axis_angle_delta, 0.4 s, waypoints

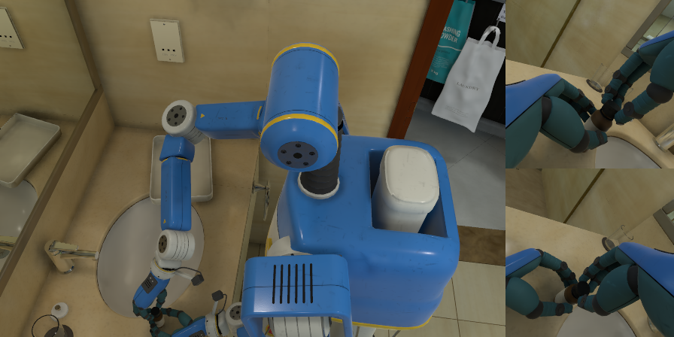R 423 106 91, 0 0 -100, 70 71 0, 14, tips 11 33 124, 25 64 127, 7 60 126. L 419 116 48, 89 -40 -21, -41 -91 0, 24, tips 15 -24 125, 21 -63 125, 4 -63 125. Base. Camera 106 561 1274, 8 -63 -78, -99 -12 0

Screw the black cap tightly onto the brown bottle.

right position: 0.0 -0.1 0.0; rotation: -0.63 0.57 -0.53 0.1; gripper: 0.0; thumb: 0.2 0.7 -0.2; index: -0.1 -0.5 -0.1; middle: 0.0 -0.2 -0.1
left position: 0.1 0.1 -0.1; rotation: -0.32 0.28 0.90 0.1; gripper: 0.9; thumb: 0.3 -3.3 -1.1; index: -0.1 1.9 -0.7; middle: 0.0 1.0 -0.4
base: 0.0 0.0 0.0
